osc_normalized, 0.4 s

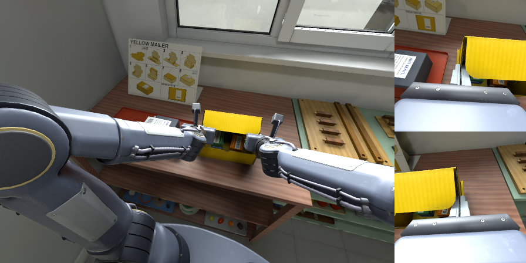R 491 -62 132, 81 10 -58, 12 -99 0, 2. L 467 147 131, 81 9 -58, 11 -99 -1, 2. Base. Head 18 48. Camera 46 25 598, 64 21 -74, 32 -95 0

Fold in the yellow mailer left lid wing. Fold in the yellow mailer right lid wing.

[-0.016, 0.007, -0.026, 0.005, -0.073, 0.007, 1.00, -0.011, -0.006, -0.028, 0.000, -0.065, 0.001, 1.00, 0.000, 0.000, 0.000, 0.000, 0.000]
